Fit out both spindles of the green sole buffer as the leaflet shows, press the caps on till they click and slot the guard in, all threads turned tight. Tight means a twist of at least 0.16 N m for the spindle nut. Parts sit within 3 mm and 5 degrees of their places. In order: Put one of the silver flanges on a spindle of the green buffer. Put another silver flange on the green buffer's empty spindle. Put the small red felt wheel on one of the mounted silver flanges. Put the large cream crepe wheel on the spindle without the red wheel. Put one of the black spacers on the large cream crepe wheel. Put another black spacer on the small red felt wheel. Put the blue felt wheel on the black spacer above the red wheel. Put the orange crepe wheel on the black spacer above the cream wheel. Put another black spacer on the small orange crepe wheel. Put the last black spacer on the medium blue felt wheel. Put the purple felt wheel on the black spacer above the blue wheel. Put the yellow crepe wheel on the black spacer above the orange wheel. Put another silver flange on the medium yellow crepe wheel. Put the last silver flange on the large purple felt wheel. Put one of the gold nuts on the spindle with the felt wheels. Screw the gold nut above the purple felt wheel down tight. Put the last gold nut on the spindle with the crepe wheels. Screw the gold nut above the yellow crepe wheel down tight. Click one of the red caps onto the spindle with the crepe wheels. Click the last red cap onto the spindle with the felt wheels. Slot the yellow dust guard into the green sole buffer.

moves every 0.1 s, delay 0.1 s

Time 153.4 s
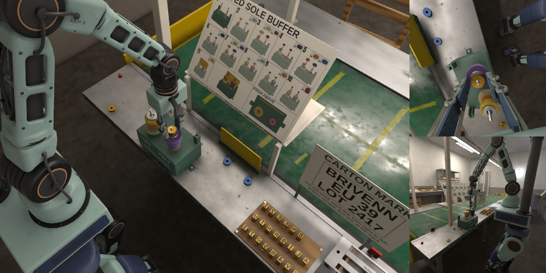C555 R480716408500600500441500419040e438580369

R500500500500445500500
R500500500500446500500
R500500500500446500500
R500500500500445500500
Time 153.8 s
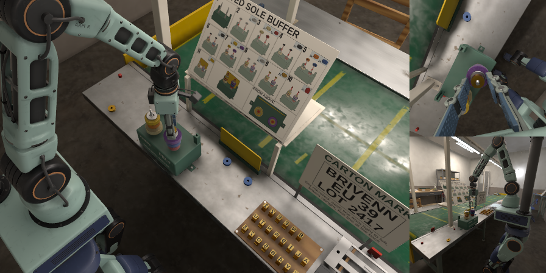C555 R480716408500600500520500402040e441580366

R500500500500446500500
R500500500500445500500
R500500500500444500500
R500500500500446500500
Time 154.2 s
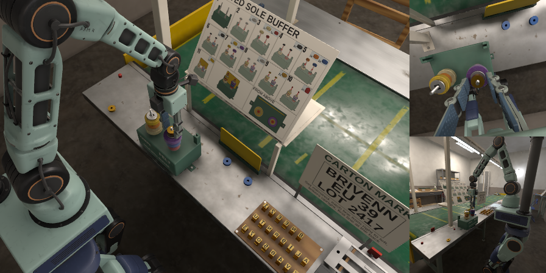C555 R480716408500600500586500449040e443580364

R499500500500445500500
R500500500500446499500
R500500499500445499500
R500500500500445500500
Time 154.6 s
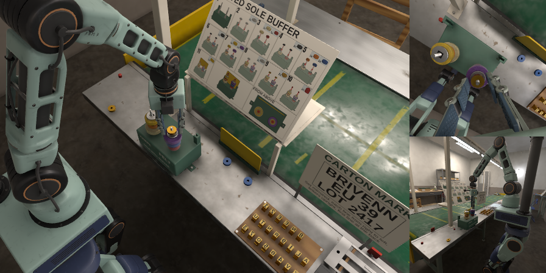C555 R480716408501600500596499528040e446580361

R500500500500445500500
R500500500500446500500
R499500500500445500500
R500500500500445500500e513503489
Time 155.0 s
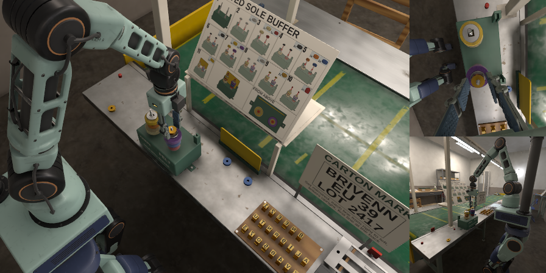C555 R480716408500600500544500590040e450581358

R500501500500445500500
R500501500500445500500
R499500500500445500500
R500500500500446500500
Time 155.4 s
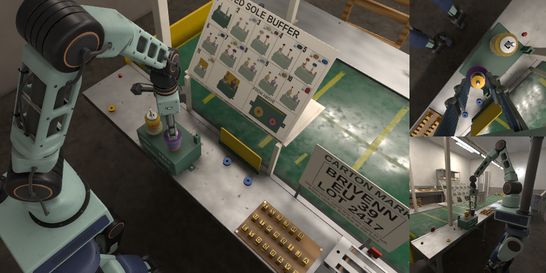C555 R480716408500600500462500593040e455582353

R500500500500450500500
R500500500500468500500
hold
hold
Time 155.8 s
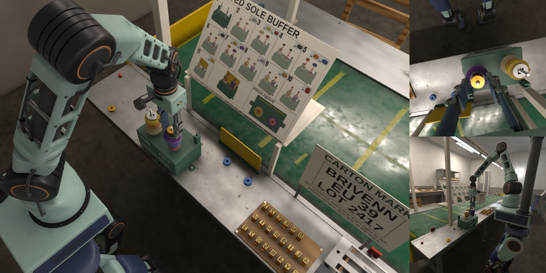C555 R480716408500600500423501564040e459584350

R500500500501500500477
hold
hold
hold
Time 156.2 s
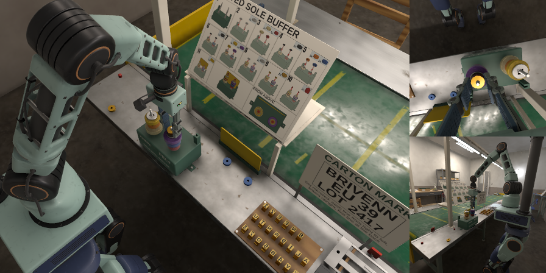C555 R480716408501600500423500564028e459584350

hold
hold
R500500500500504501500
R500500500500524501500
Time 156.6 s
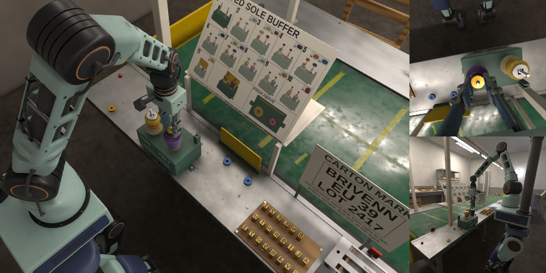C555 R480716408500600500425500566027e459584350

R500500500500544500500
R500500500500553500500
R500500500500556501500
R500500500500556501500
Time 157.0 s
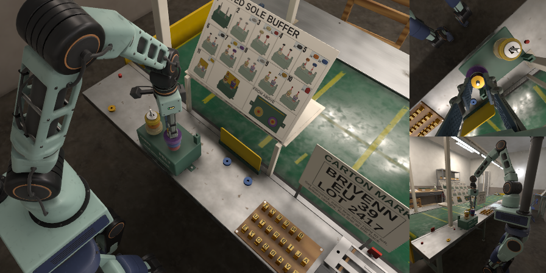C555 R480716408500600500489500599027e453582354

R501500500500555500500
R501500500500555500500
R501500499500555501500
R501500499500556501500
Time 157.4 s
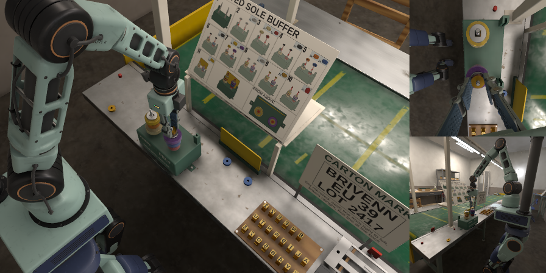C555 R480716409500600501566500575027e449581358

R501500499499556500500
R500500499499554500500
R500500499500555501500
R500500499500555501500
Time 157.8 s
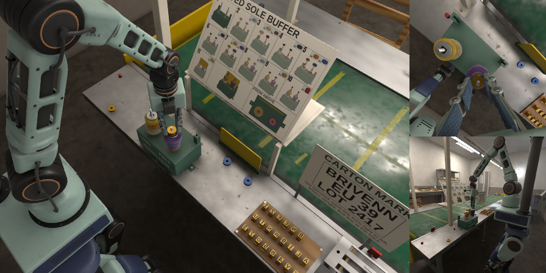C555 R480716409500600501600500500027e445580362

R500500499500555501500
R500500499500556501500
R500500499500555501500
R500500499500555501500
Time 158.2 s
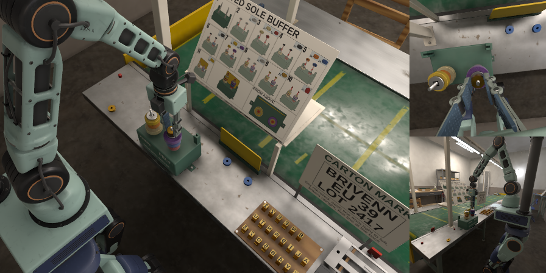C555 R480716409501600500567499426027e442580365

R500500499500555501500
R499500499501554501500
R499500499501555501500
R499500500501556501500
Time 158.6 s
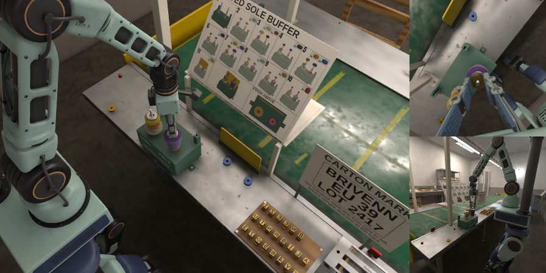C555 R480716408500600500490500400027e439580368

R499500500501555501500
R499500500501556501500
R500500500500556500500
R500500501500555500500
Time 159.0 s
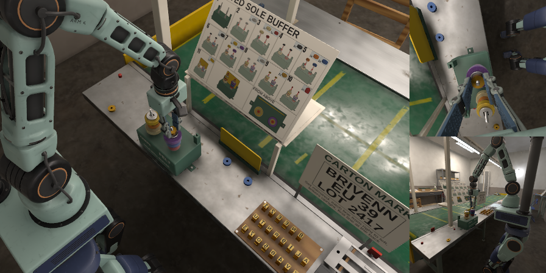C555 R480716408500600500419500441027e436580371

R500500501500555500500
R500500501500555500500
R500500501501555500500
R501500501501555500500e495501504
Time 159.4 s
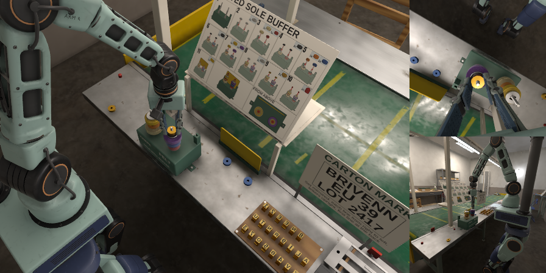C555 R480716408500600500402500521027e433580374

R501500501501551501500
R501500501501532500500
hold
hold
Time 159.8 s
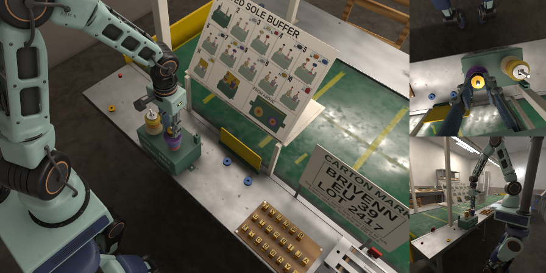C555 R480716408500600500424500565027e431581375

hold
R501499501500499500513
hold
R501500500501496500500
R500500500501490500500
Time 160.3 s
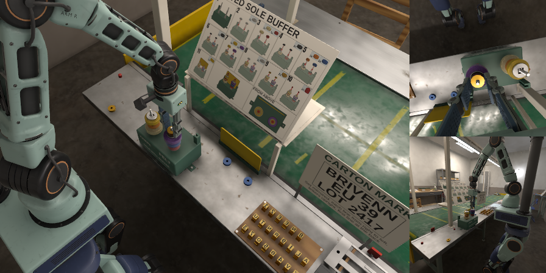C555 R480716408500600500423500564040e432581375

R500500500500472500500
R500500500499455500500
R500500500500446500500
R500500500500445500500
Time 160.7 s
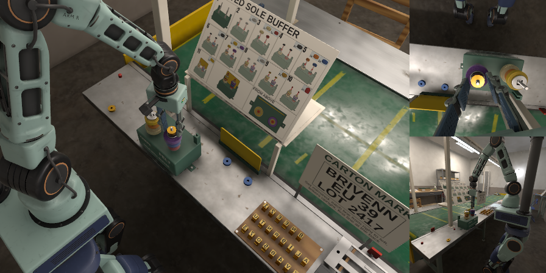C555 R480716409500600500402500520040e434580373

R500500499500445499500
R500500500500445499500
R500500500500446500500
R500500500500445500500
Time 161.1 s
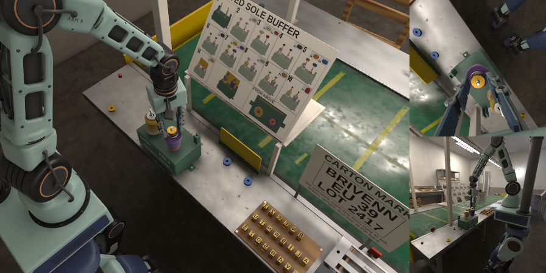C555 R480716408501600500419500441040e437580370

R500500500500445500500
R500500500500446500500
R500500500500445500500
R500500500500444500500
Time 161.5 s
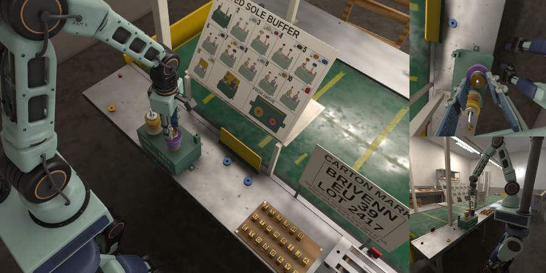C555 R480716408500600500489500401040e440580367

R500500500500446500500
R500500500500445500500
R500500500500446500500
R500500500500445500500
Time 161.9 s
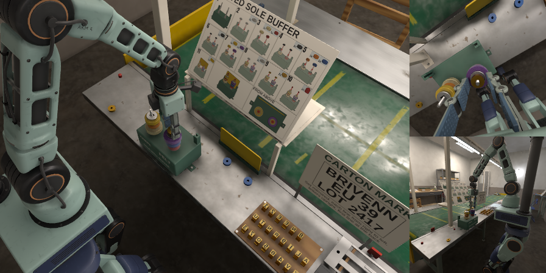C555 R480716408500600500566500425040e443580364

R500501500500445499500
R500501500500444499500
R499500500500445500500
R500499500500446500500
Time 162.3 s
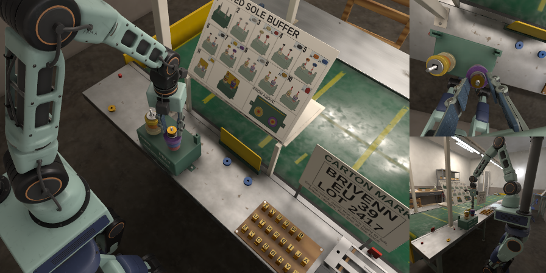C555 R480716408500600500600500498040e446580362

R500500499500446500500
R500500499500445500500e511502491
R500500500500445500500
R500500500500446500500
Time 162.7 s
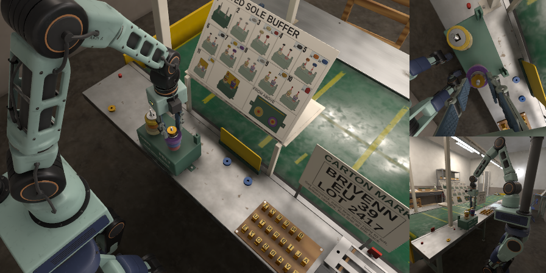C555 R480716408500600500569500573040e450581358

R500500500500446499500
R500500500500445499500
R499501500500445500500
R500501500500445501500
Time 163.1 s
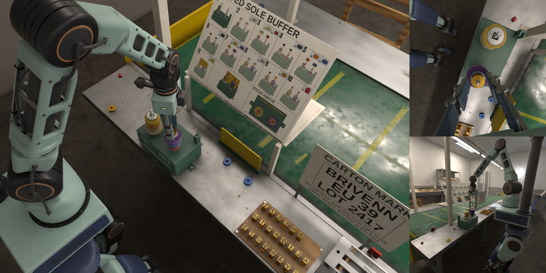C555 R480716408501600500493500600040e454582355

R500500500500445500500
R500500500501449500500
R500500500500468500500
hold
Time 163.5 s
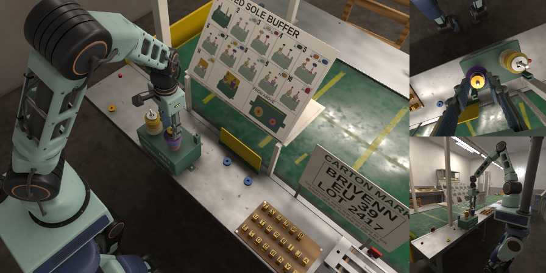C555 R480716408500600500426500567040e459584350

R499500501500499500500
R499500500501501500477
hold
R500500500500500500500
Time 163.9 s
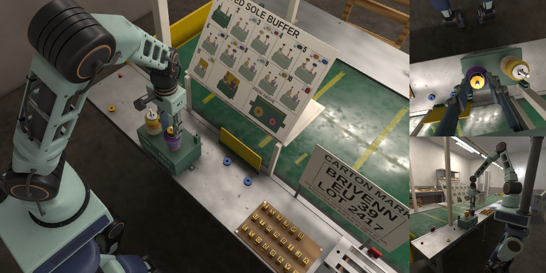C555 R480716408500600500424500565033e458584350

R500500500
hold
hold
R500500500500504500500
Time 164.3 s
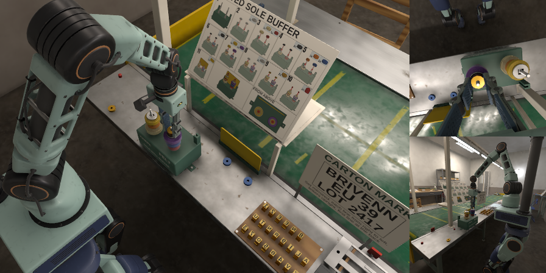C555 R480716408500600500424500564027e459584350

R500500500500522500500
R500500500500542500500
R500500500500551500500
R500500500500552501500
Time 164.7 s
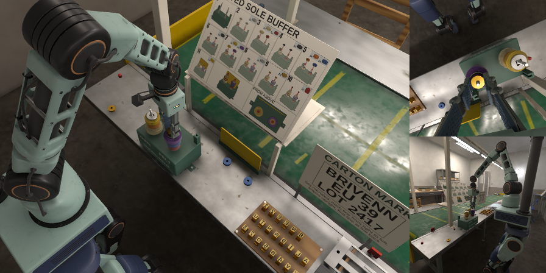C555 R480716408500600500457500590027e455582353

R501500500500553501500
R501500500500552500500
R501500500500553500500
R501500499500553501500
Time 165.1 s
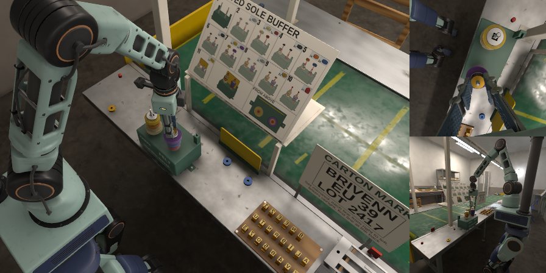C555 R480716409500600500534500594027e450581358

R501500499500552501500
R501500499499552500500
R500500499499553500500
R500500499500553501500
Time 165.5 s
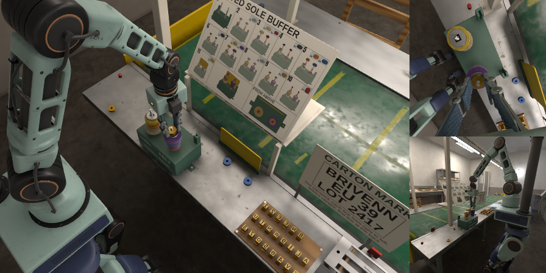C555 R480716409500600500591500541027e447580361

R500500499500553501500
R500500499499552501500
R500500499499553501500
R500500499500553501500
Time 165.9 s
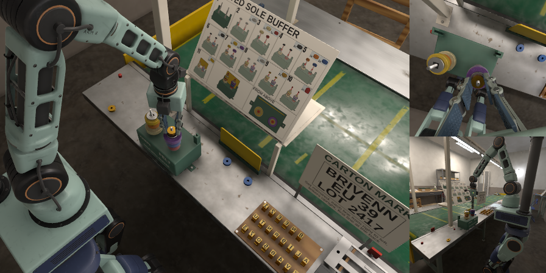C555 R480716409500600500593500463027e443580364

R500500499500552501500
R499500499500552501500
R499500499500553501500
R499500499500553501500
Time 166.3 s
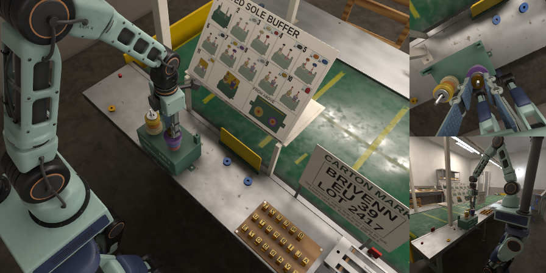C555 R480716409501600500539500408027e441580367

R499500499501553501500
R499500500501552501500
R499500500501552500500
R499499500500552500500
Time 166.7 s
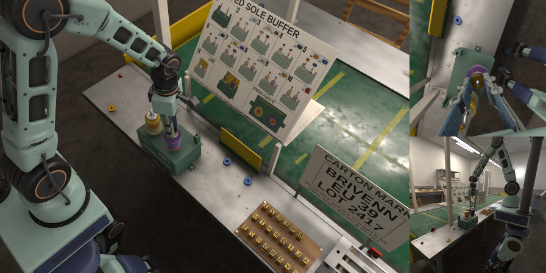C555 R480717408500600500461500408027e438580370

R499499500500552500500
R500499500501553500500e496500503
R500499501501553500500
R500499501501552500500
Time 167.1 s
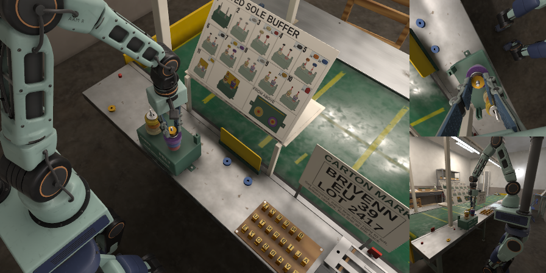C555 R480717408500600500407500464027e435580372

R500499501501552500500
R500499501500551500500
R501499501501543500500
R501499501501532500500
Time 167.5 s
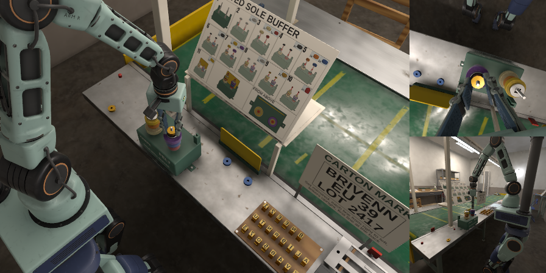C555 R480717408500600500408500539027e432580375

R501499501500523500500
R501499501500516500500
R501499501501508500500
hold
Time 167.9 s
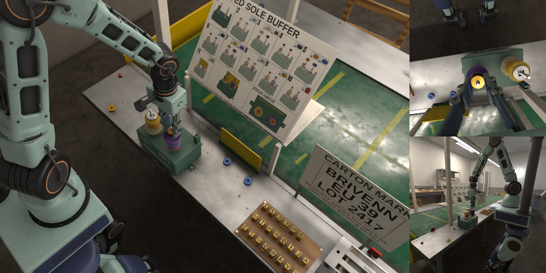C555 R480717408500600500424500565027e431581376

hold
R502499501500501500513
hold
R500500500
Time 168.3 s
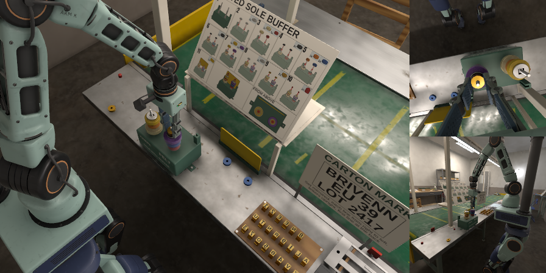C555 R480716409500600499425501566034e431581376

hold
R500496499501499500500
R500487500501497500500
R498480501500493500500
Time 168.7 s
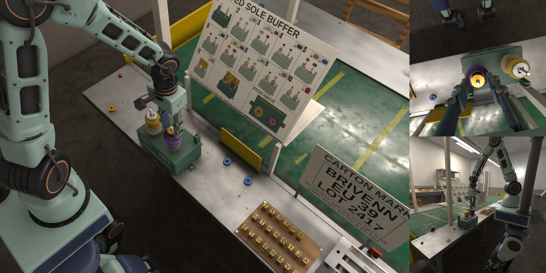C555 R480715408500600500424500565040e430580374

R496478504499488500500
R492479507500483500503
R488480511500482500500
R485483514500482500500
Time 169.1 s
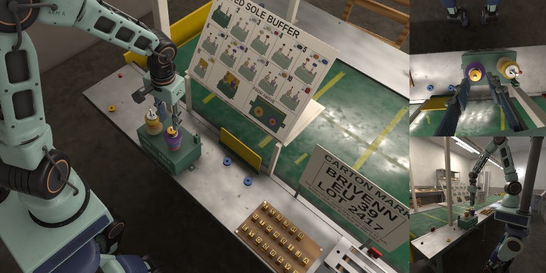C555 R478706411500600501413500549043e427577367

R483486516499481501500
R483490517499481501500
R482493518500482500500
R480496519501481500500
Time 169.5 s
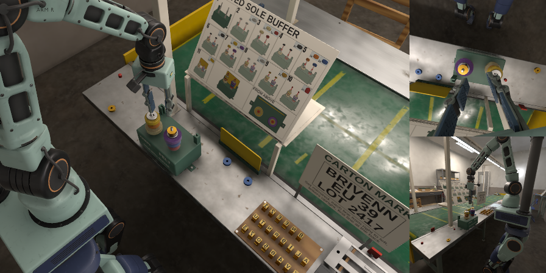C555 R471700418500600500403500522043e425576365

R480498519500481500500
R480501518500482500500
R480504518500482500500
R481506518500482501500
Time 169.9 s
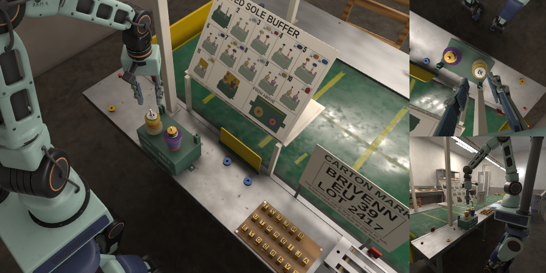C555 R462700426501600500400501494043e423577367

R481508518500481501500
R481509517501481500500
R482510516501482500500
R482511517501482500500
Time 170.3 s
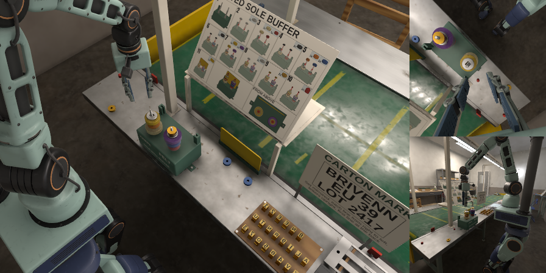C555 R454703433500600500406500466043e422578373

R482513517500481500500
R482513516500481500500
R483514515500482500500
R483514515501482500500
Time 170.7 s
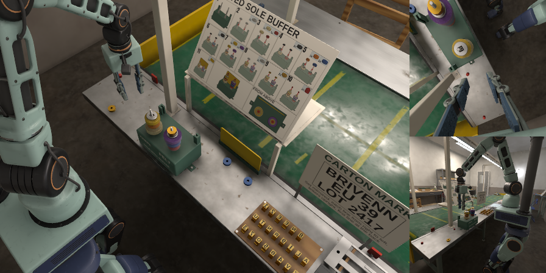C555 R446709441500600500419500441043e422581380

R483514515501481500500
R483515515500481500500
R483515515500481500500
R483516514500482501500
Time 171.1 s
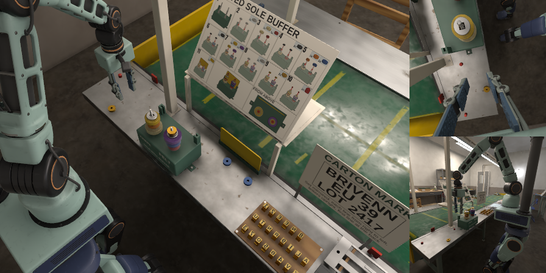C555 R438715447501600499439500421043e422585387

R483516513501482501500
R484517514501481500500
R485517513500481500500
R485518513500482500500
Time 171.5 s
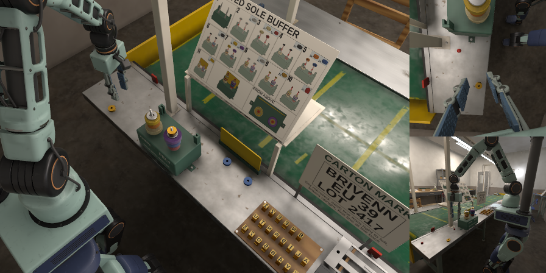C555 R431723453500600500464500407043e422590394

R485519512501482500500
R485519512501482500500
R486520512501481500500
R487520511500481500500
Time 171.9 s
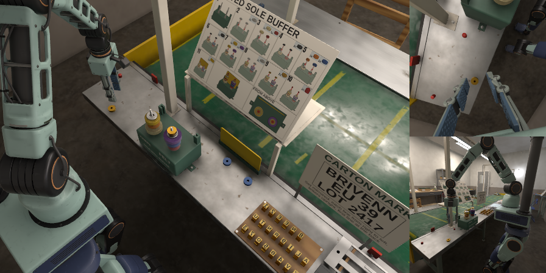C555 R424731459500600500491500400043e421595402

R487521510500481500500
R488522510501482500500
R489523508501482500500
R490523507500482500500
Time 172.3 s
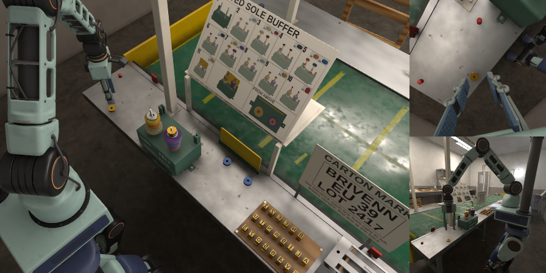C555 R419740463500600500520500402043e421603409

R492524506500482500500
R495523505500484500500
R497522503501488500500
R498518502501492501500
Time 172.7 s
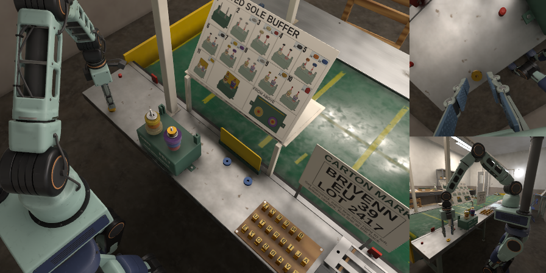C555 R416751465501600499544499410043e422610415

R499515500
R500511500
R500505500
hold
